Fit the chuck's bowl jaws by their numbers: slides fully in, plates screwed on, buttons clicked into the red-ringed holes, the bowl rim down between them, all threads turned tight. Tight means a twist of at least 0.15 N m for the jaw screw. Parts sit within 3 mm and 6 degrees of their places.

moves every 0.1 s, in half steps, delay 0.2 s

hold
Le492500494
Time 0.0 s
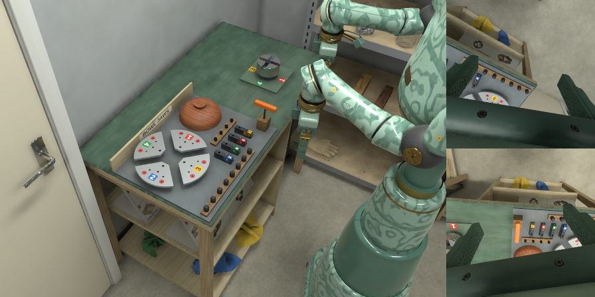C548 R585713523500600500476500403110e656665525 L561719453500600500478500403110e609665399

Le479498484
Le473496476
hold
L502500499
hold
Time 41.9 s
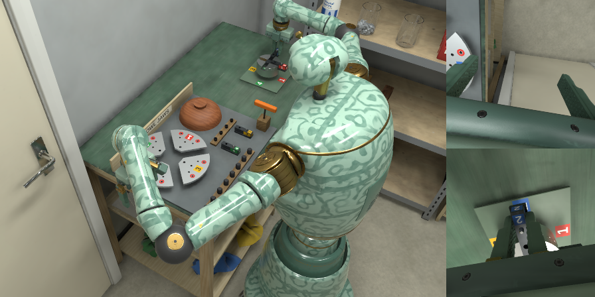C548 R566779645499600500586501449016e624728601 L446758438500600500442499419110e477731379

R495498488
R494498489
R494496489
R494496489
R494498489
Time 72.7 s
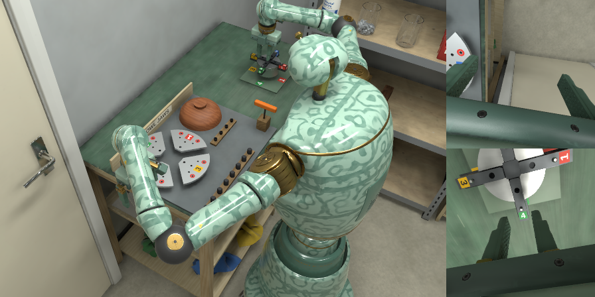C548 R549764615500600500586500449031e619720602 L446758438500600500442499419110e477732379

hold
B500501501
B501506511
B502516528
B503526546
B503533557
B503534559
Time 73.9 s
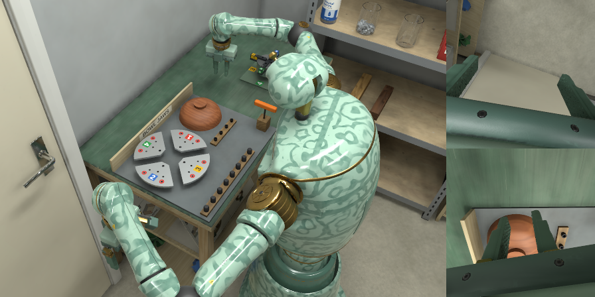C548 R504764586500600500595500469031e577720590 L443759391500600500461500408110e487731342

hold
hold
hold
hold
hold
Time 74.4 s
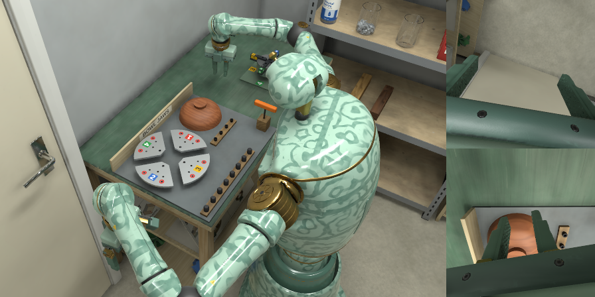C548 R504764587500600500595500469031e576720589 L444759391500600500461500408110e487732341

hold
hold
R497502490500494500515
R491504476500488500531
R482510456500476500500
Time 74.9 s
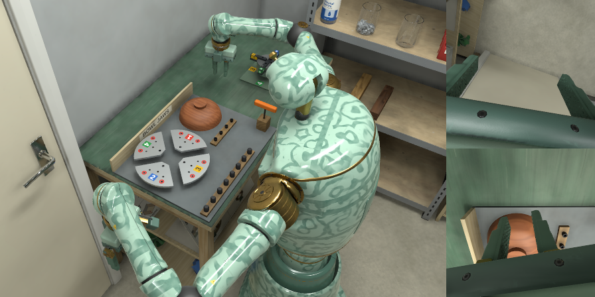C548 R504765587500600500595500469031e576720589 L444758391500600500461499408110e487732341

R472514438500466500515
R462516420500456500500
R459516409500450500516
R457516403500448500500
R457512403500448500516
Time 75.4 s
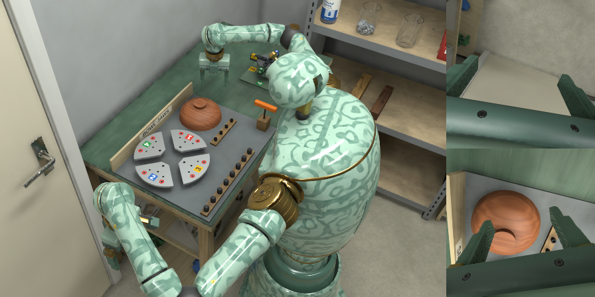C548 R498768572500600500600500498090e569722588 L444758391500600499461499408110e487731341

R457508403498448501500
R457504403498448501500
R457502403500448500500
R457502403500448500500
R458506405500448500500
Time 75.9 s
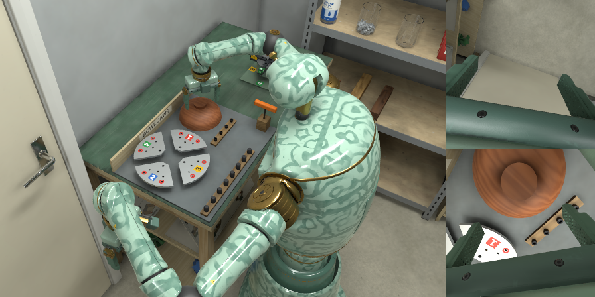C548 R485771545500600501588500548109e547725580 L444758391500600499461499408110e487731341

R459510407498448501500
R463516414498452501500
R469520427498458501500
R479520450500470500500
R486516470500480500500
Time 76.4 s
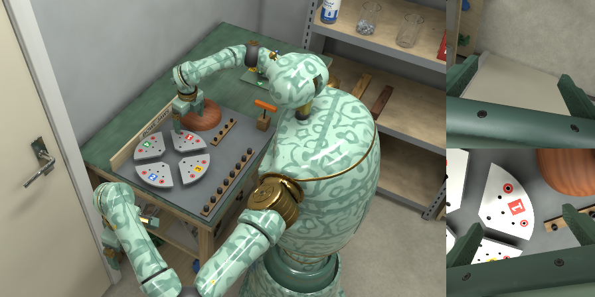C548 R476773523500600500561500579109e532728570 L444759391500600499461499408110e487731341

R494508487
hold
hold
hold
R501512502
R501526502
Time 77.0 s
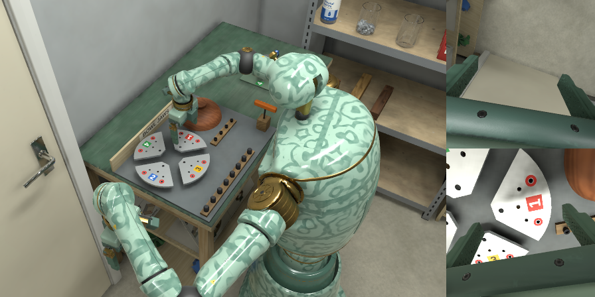C548 R473776518500600500551500586109e527732564 L444758391500600500461499408110e487731341

R501544502498500501500
R501554502
R501548502
R501534502
R500516500
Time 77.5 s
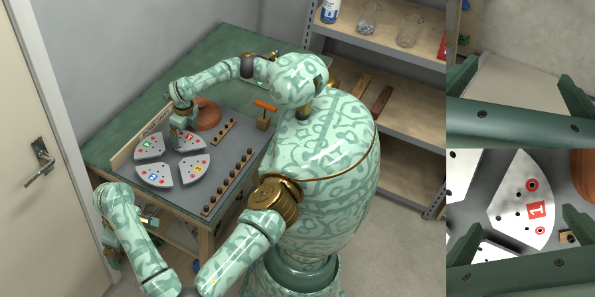C548 R473785518500600499551500586109e529738564 L444759391500600500461499408110e487732341

R502506499
hold
R503498500500500500460
R501498502500500500460
R500498500500500500460
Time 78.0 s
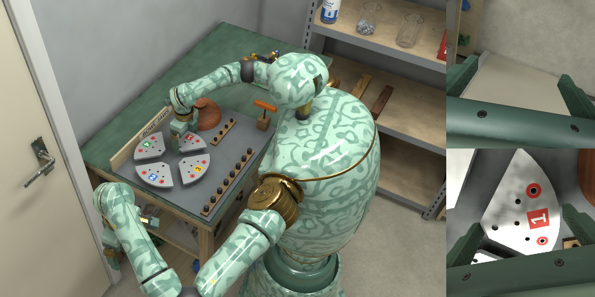C548 R473789518500600500551500586109e529741564 L444758391500600500461499408110e487731341

R500498500500500500490
R502498499500500500490
R502498499501500502490
hold
R500498500500500500500
hold
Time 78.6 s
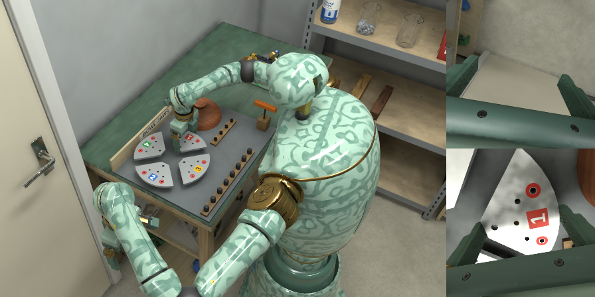C548 R473789518499600500551500586098e529741564 L444759391500600500461499408110e487731341

hold
hold
R503486500
R504472502500502500500
R512448508500510500500
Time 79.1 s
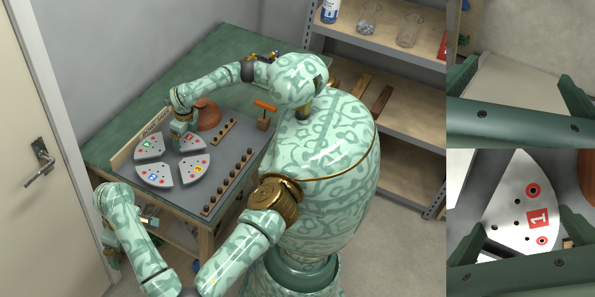C548 R473789518500600500551500586098e529741564 L444759391500600500461499408110e487732341

R522426518500518500500
R534410529500526500500
R545408536500532500500
R557418547500536500500
R567434556499538498500
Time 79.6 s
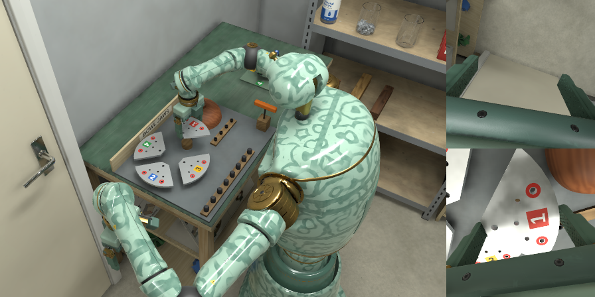C548 R479773522499600500563501578098e532730569 L444759391500600500461500408110e487731341

R578454563499538498500
R584470568500536497500
R588484570500536497500
R588494570500534497500
R588498570500534500500
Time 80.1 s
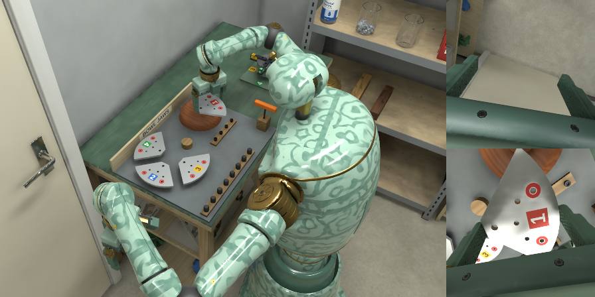C548 R497760538499600500585501553098e550717582 L444759391500600500461500408110e487732341

R588498573500534500500
R588498573499534498500
R588500570500534497500
R588500570502534499500
R590498571502534499500
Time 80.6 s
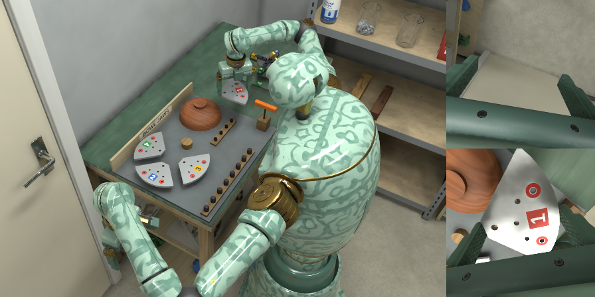C548 R521760558499600499597501523098e586717590 L444758391500600500461500408110e487732341

R590498571499534498500
R588498573499534498500
R587500571502534499500
R588502573502534499500
R590504571502534499500
